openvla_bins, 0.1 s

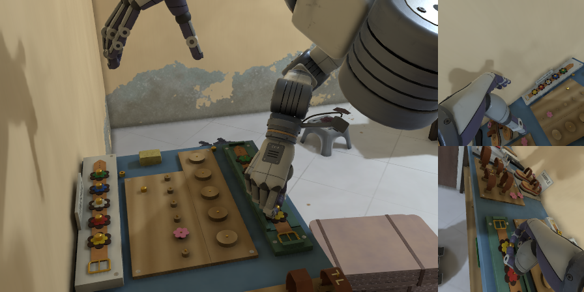R 108 128 861, 1 88 48, -45 43 -78, 2, tips 18 34 106, 19 57 107, 7 44 64, -10 42 57, -22 42 52. L -90 -132 640, 1 88 48, 99 -8 12, 96, tips 15 12 123, 21 -106 124, 4 -106 125, -13 -107 122, -28 -104 102. Base. Camera 546, -1 -88 -48

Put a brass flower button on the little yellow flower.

128 129 128 128 128 128 0 128 128 128 128 128 128 128 128 128 128 128 128 128 128 128 128 128 128 128 128 128 255 128 128 128 128 128 128 128 128 128 128 128 128 128 128 128 128 128 128
